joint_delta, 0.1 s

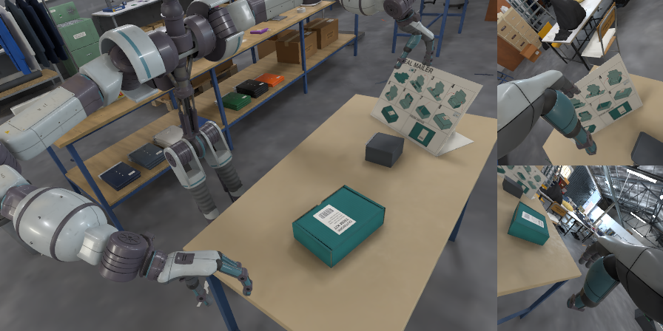R joints 53 83 -64 100 132 -22 -71, 636 -464 991, 36 14 -92, 64 68 35, 86, tips 21 5 154, 30 111 155, 5 111 155. L joints 123 79 -117 97 67 -80 79, 623 642 1127, -9 -15 -99, -50 -85 17, 119, tips 22 13 152, 30 -128 154, 6 -128 155. Torso joints 554. Base. Camera 1049 -662 1673, -61 52 -60, 73 67 -17

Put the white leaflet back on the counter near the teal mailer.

R501499500500499500501500t500500500i500500500m500500500 L485483509437513523458487t500490501i500507501m500507500
